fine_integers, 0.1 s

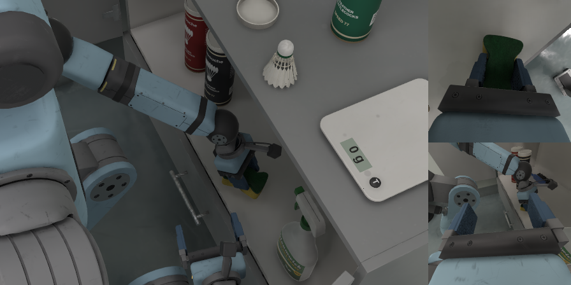R 339 -102 277, 23 97 -7, 97 -22 7, 94. L 525 59 68, 26 -33 -91, -80 -60 -1, 45. Camera 83 -531 1421, 26 44 -86, 89 -44 4
33901,-10241,27684,-14078,-11956,-13853,9400,52484,5943,6778,25901,-13015,5732,4452

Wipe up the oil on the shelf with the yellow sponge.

33904,-10237,27674,-14078,-11952,-13854,9400,52702,5328,6146,24731,-14680,5467,4300
